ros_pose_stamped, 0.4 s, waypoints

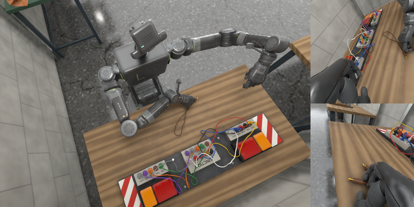R 310 209 821, -29 25 -92, 65 76 0, 16, tips 17 25 107, 17 68 108, 6 44 74, -10 41 66, -21 40 59. L 419 473 1041, 0 0 -100, -70 71 0, 15, tips 17 -25 106, 17 -68 108, 6 -43 75, -10 -40 66, -21 -39 60. Base. Camera 555 -112 1781, -30 9 -95, 41 91 -4
right_pose: {position: {x: 0.3097, y: 0.2088, z: 0.8209}, orientation: {x: -0.340, y: -0.920, z: -0.068, w: 0.184}}
right_gripper: {position: 0.0161}
right_thumb: {thumb_x: 0.0166, thumb_y: 0.0248, thumb_z: 0.1068}
right_index: {index_x: 0.0171, index_y: 0.0680, index_z: 0.1083}
right_middle: {middle_x: 0.0065, middle_y: 0.0438, middle_z: 0.0742}
right_ring: {ring_x: -0.0099, ring_y: 0.0405, ring_z: 0.0661}
right_little: {little_x: -0.0212, little_y: 0.0395, little_z: 0.0590}
left_pose: {position: {x: 0.4188, y: 0.4730, z: 1.0411}, orientation: {x: 0.378, y: -0.926, z: 0.001, w: 0.002}}
left_gripper: {position: 0.0155}
left_thumb: {thumb_x: 0.0172, thumb_y: -0.0255, thumb_z: 0.1064}
left_index: {index_x: 0.0174, index_y: -0.0684, index_z: 0.1077}
left_middle: {middle_x: 0.0063, middle_y: -0.0435, middle_z: 0.0746}
left_ring: {ring_x: -0.0100, ring_y: -0.0400, ring_z: 0.0661}
left_little: {little_x: -0.0215, little_y: -0.0389, little_z: 0.0600}
base: {forward: 0.0000, left: 0.0000, turn_left: 0.000}

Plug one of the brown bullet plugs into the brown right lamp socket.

right_pose: {position: {x: 0.2979, y: 0.2102, z: 0.8215}, orientation: {x: -0.240, y: -0.950, z: -0.050, w: 0.191}}
right_gripper: {position: 0.0150}
right_thumb: {thumb_x: 0.0165, thumb_y: 0.0251, thumb_z: 0.1067}
right_index: {index_x: 0.0171, index_y: 0.0680, index_z: 0.1073}
right_middle: {middle_x: 0.0065, middle_y: 0.0439, middle_z: 0.0735}
right_ring: {ring_x: -0.0100, ring_y: 0.0407, ring_z: 0.0661}
right_little: {little_x: -0.0216, little_y: 0.0396, little_z: 0.0582}
left_pose: {position: {x: 0.4187, y: 0.4730, z: 1.0413}, orientation: {x: 0.378, y: -0.926, z: 0.001, w: 0.002}}
left_thumb: {thumb_x: 0.0172, thumb_y: -0.0263, thumb_z: 0.1060}
left_index: {index_x: 0.0173, index_y: -0.0685, index_z: 0.1077}
left_middle: {middle_x: 0.0063, middle_y: -0.0439, middle_z: 0.0746}
left_ring: {ring_x: -0.0101, ring_y: -0.0401, ring_z: 0.0665}
left_little: {little_x: -0.0210, little_y: -0.0383, little_z: 0.0596}
base: {forward: 0.0000, left: -0.0001, turn_left: 0.000}
